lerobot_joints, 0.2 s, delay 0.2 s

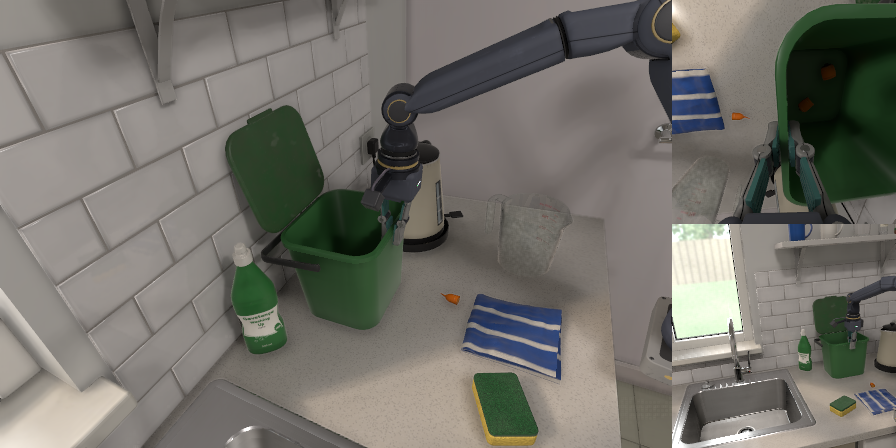R joints 3 29 25 86 -14 64 102, 569 120 1086, 7 2 -100, 97 22 8, 8. Camera 259 586 1477, 58 -61 -54, -76 -64 -10
{"j1.pos": 2.8, "j2.pos": 29.2, "j3.pos": 25.2, "j4.pos": 85.7, "j5.pos": -13.8, "j6.pos": 63.7, "j7.pos": 102.2, "grip.pos": 9}

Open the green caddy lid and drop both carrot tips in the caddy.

{"j1.pos": 6.3, "j2.pos": 21.6, "j3.pos": 28.4, "j4.pos": 96.9, "j5.pos": -12.8, "j6.pos": 57.6, "j7.pos": 103.6, "grip.pos": 0}
